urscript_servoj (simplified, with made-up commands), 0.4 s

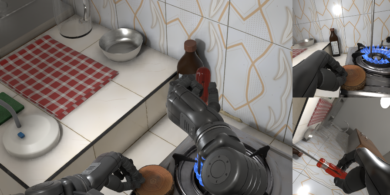R joints 87 5 -61 43 -69 22 46, 780 62 286, 98 22 -3, -22 98 1, 17, tips 16 31 124, 24 63 126, 7 63 125, -10 43 56, -22 41 51. L joints 61 38 -65 85 14 -39 91, 690 167 31, 49 -42 -76, -87 -32 -37, 0, tips 14 -42 123, 22 -51 126, 4 -50 125, -13 -50 122, -28 -53 109. Torso joints 265. Base. Camera 250 -223 812, 58 45 -67, 57 -82 -6
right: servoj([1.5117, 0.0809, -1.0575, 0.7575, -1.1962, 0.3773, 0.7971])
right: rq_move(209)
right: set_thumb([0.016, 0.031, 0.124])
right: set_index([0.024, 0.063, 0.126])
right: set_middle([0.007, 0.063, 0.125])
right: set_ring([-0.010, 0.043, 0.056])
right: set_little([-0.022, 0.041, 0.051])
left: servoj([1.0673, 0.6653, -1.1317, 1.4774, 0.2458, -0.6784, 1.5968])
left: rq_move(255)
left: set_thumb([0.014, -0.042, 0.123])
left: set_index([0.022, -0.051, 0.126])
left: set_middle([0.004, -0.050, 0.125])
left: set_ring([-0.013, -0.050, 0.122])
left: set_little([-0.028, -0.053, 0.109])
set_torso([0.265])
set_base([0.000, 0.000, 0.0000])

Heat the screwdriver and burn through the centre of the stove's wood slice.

right: servoj([1.5032, 0.0436, -0.9928, 0.7977, -1.1241, 0.5196, 0.6952])
right: rq_move(249)
right: set_thumb([0.016, 0.055, 0.115])
right: set_index([0.022, 0.050, 0.121])
right: set_middle([0.006, 0.050, 0.120])
left: servoj([1.0637, 0.6619, -1.1340, 1.4709, 0.2463, -0.6755, 1.5975])
left: set_thumb([0.014, -0.044, 0.123])
left: set_index([0.022, -0.049, 0.125])
